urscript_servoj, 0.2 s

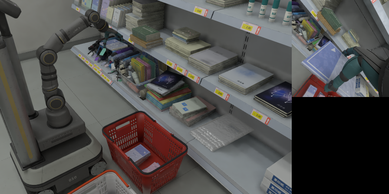R joints 13 -5 10 72 -1 74 -3, 455 -10 761, 3 -6 -100, 100 -1 3, 81, tips 13 -17 100, 18 96 101, 4 96 102. Torso joints 8. Base. Camera -273 -1297 1378, 50 66 -56, 80 -60 0
servoj([0.2272, -0.0919, 0.1715, 1.2576, -0.0104, 1.2938, -0.0575])
rq_move(0)
set_thumb([0.013, -0.017, 0.100])
set_index([0.018, 0.096, 0.101])
set_middle([0.004, 0.096, 0.102])
set_torso([0.008])
set_base([0.000, 0.000, 0.0000])

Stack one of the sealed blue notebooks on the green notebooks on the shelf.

servoj([0.2270, -0.0913, 0.1719, 1.2560, -0.0116, 1.2948, -0.0570])
set_thumb([0.013, 0.004, 0.105])
set_index([0.017, 0.079, 0.106])
set_middle([0.004, 0.085, 0.104])
set_base([0.003, 0.057, -0.0074])
